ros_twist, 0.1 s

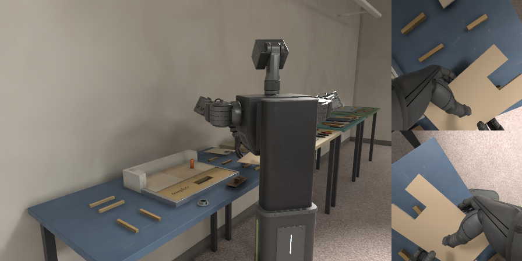R 451 -130 62, 48 64 -60, -37 -47 -80, 63, tips 13 3 105, 18 78 105, 3 78 106, -11 77 102, -23 78 91. L 506 -58 61, -49 -63 -60, -36 -49 80, 64, tips 13 -2 105, 17 -79 105, 3 -78 105, -10 -78 101, -23 -78 91. Base. Camera -1069 489 527, 97 -14 -19, -15 -99 -2

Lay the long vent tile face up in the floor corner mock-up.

right_twist: {linear: {x: -0.063, y: 0.084, z: 0.179}, angular: {x: 0.00, y: -0.01, z: 0.25}}
right_gripper: {position: 0.062}
right_thumb: {thumb_x: 0.000, thumb_y: 0.000, thumb_z: 0.000}
right_index: {index_x: 0.000, index_y: 0.000, index_z: 0.000}
right_middle: {middle_x: 0.000, middle_y: 0.000, middle_z: 0.000}
right_ring: {ring_x: 0.000, ring_y: 0.000, ring_z: 0.000}
right_little: {little_x: 0.000, little_y: 0.000, little_z: 0.000}
left_twist: {linear: {x: -0.066, y: 0.086, z: 0.176}, angular: {x: 0.00, y: 0.00, z: 0.19}}
left_gripper: {position: 0.063}
left_thumb: {thumb_x: 0.000, thumb_y: 0.000, thumb_z: 0.000}
left_index: {index_x: 0.000, index_y: 0.000, index_z: 0.000}
left_middle: {middle_x: 0.000, middle_y: 0.000, middle_z: 0.000}
left_ring: {ring_x: 0.000, ring_y: 0.000, ring_z: 0.000}
left_little: {little_x: 0.000, little_y: 0.000, little_z: 0.000}
cmd_vel: {linear: {x: 0.000, y: 0.000}, angular: {z: 0.00}}
